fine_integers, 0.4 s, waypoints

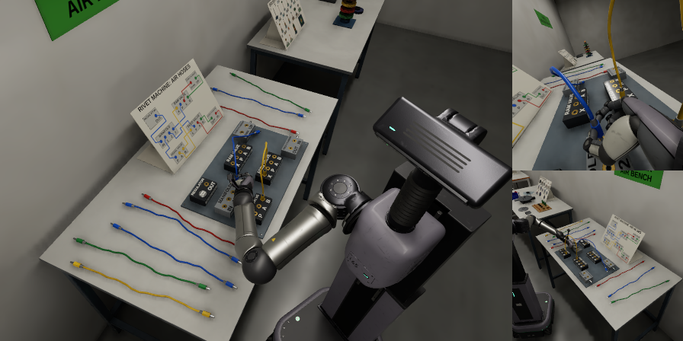R 142 -565 82, 12 -87 -47, -99 -6 -15, 3, tips 15 27 90, 18 47 90, 6 38 52, -9 36 47. Base. Camera 606 153 1118, -40 -51 -76, -81 58 4
14167,-56506,8161,15844,-16319,10982,267,1488,2722,9003,1773,4662,9029,564,3836,5211,-851,3602,4685,0,0,0

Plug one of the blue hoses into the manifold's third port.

14155,-56494,8160,15843,-16319,10979,0,1730,3931,8363,1763,3569,8256,566,3834,5220,-853,3599,4692,-7,1,-1
